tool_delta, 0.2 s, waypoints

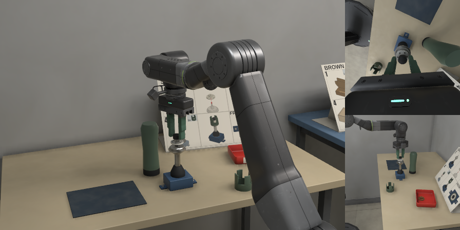R -1 468 1320, 0 100 -1, -71 1 71, 34. Base. Camera 645, -1 29 96, 100 3 0

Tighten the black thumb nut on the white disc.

R500501500500500431500 B500500500
